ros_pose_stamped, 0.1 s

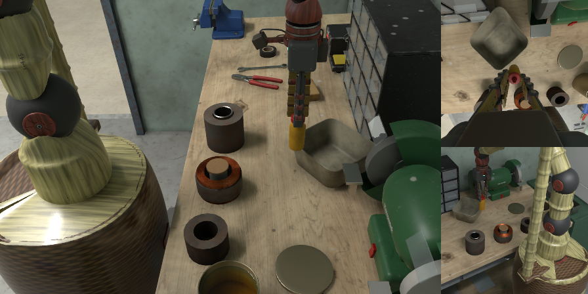R 510 128 192, -1 -1 -100, -4 -100 1, 28. Camera 446 -580 693, -12 76 -64, 99 9 -8
pose: {position: {x: 0.5101, y: 0.1277, z: 0.1921}, orientation: {x: 1.000, y: -0.021, z: -0.003, w: 0.004}}
gripper: {position: 0.0280}

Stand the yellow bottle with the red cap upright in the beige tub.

pose: {position: {x: 0.5388, y: 0.1596, z: 0.1877}, orientation: {x: 1.000, y: -0.019, z: 0.004, w: 0.000}}
gripper: {position: 0.0233}
